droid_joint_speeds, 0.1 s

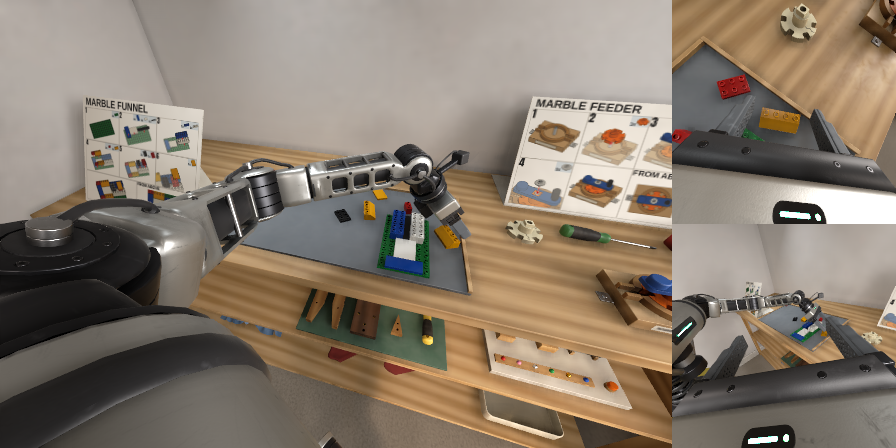R joints 26 41 18 116 -58 85 -32, 370 -212 1134, 18 98 -10, 98 -18 1, 110. L joints 63 39 -63 80 -110 53 -3, 623 159 866, 52 -41 -75, -62 -79 0, 78. Torso joints 355. Base. Head 43 40. Camera 102 58 1238, 56 52 -64, 68 -74 0

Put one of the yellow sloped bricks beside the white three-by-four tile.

[0.00, 0.00, 0.00, 0.00, 0.00, 0.00, 0.00, 0.00, -0.01, -0.01, -0.01, -0.01, -0.02, -0.03, -0.01, 0.29, 0.000, 0.000, 0.000, 0.00, 0.00, 0.00]
